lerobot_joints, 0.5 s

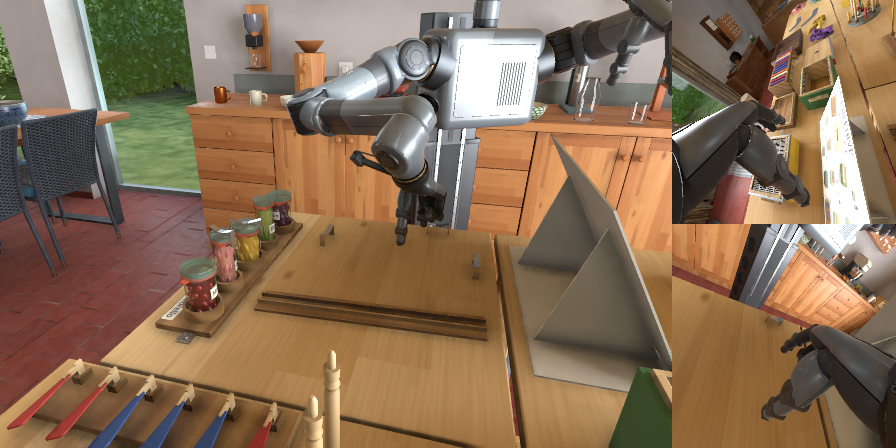R joints 17 69 -14 106 109 -101 -91, 428 -331 96, -1 0 -100, -54 84 0, 57, tips 17 -3 124, 28 96 125, 6 44 74, -13 40 67. L joints 102 41 -63 79 -108 89 -121, 588 -44 385, 0 0 -100, -100 0 0, 96, tips 17 13 122, 29 -106 123, 6 -107 125, -18 -107 121. Torso joints 660. Base. Camera 1136 -672 458, -88 22 -41, 25 97 0
{"right_j1.pos": 16.8, "right_j2.pos": 69.1, "right_j3.pos": -14.2, "right_j4.pos": 106.2, "right_j5.pos": 109.4, "right_j6.pos": -101.3, "right_j7.pos": -91.0, "right_grip.pos": 60, "right_thumb_x.pos": 16.7, "right_thumb_y.pos": -3.5, "right_thumb_z.pos": 123.9, "right_index_x.pos": 28.1, "right_index_y.pos": 96.3, "right_index_z.pos": 125.4, "right_middle_x.pos": 5.6, "right_middle_y.pos": 44.3, "right_middle_z.pos": 74.5, "right_ring_x.pos": -13.1, "right_ring_y.pos": 40.3, "right_ring_z.pos": 66.5, "left_j1.pos": 101.9, "left_j2.pos": 40.6, "left_j3.pos": -63.1, "left_j4.pos": 79.1, "left_j5.pos": -107.9, "left_j6.pos": 89.3, "left_j7.pos": -121.1, "left_grip.pos": 100, "left_thumb_x.pos": 16.9, "left_thumb_y.pos": 12.6, "left_thumb_z.pos": 122.0, "left_index_x.pos": 29.1, "left_index_y.pos": -106.0, "left_index_z.pos": 123.5, "left_middle_x.pos": 5.6, "left_middle_y.pos": -106.9, "left_middle_z.pos": 124.6, "left_ring_x.pos": -18.0, "left_ring_y.pos": -107.0, "left_ring_z.pos": 121.0, "t1.pos": 659.8, "forward.pos": 0.0, "left.pos": 0.0, "turn_left.pos": 0.0}

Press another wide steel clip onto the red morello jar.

{"right_j1.pos": 34.1, "right_j2.pos": 55.6, "right_j3.pos": -33.4, "right_j4.pos": 102.6, "right_j5.pos": 102.6, "right_j6.pos": -102.7, "right_j7.pos": -92.8, "right_grip.pos": 60, "right_thumb_x.pos": 16.8, "right_thumb_y.pos": -3.5, "right_thumb_z.pos": 123.9, "right_index_x.pos": 27.8, "right_index_y.pos": 96.3, "right_index_z.pos": 125.4, "right_middle_x.pos": 5.6, "right_middle_y.pos": 44.2, "right_middle_z.pos": 74.0, "right_ring_x.pos": -13.3, "right_ring_y.pos": 40.5, "right_ring_z.pos": 66.0, "left_j1.pos": 101.7, "left_j2.pos": 40.6, "left_j3.pos": -63.2, "left_j4.pos": 79.2, "left_j5.pos": -107.9, "left_j6.pos": 89.2, "left_j7.pos": -121.0, "left_grip.pos": 100, "left_thumb_x.pos": 16.8, "left_thumb_y.pos": 12.6, "left_thumb_z.pos": 122.0, "left_index_x.pos": 29.1, "left_index_y.pos": -106.0, "left_index_z.pos": 123.5, "left_middle_x.pos": 5.6, "left_middle_y.pos": -106.9, "left_middle_z.pos": 124.6, "left_ring_x.pos": -18.0, "left_ring_y.pos": -107.0, "left_ring_z.pos": 121.0, "t1.pos": 661.2, "forward.pos": 0.0, "left.pos": 0.0, "turn_left.pos": 0.0}
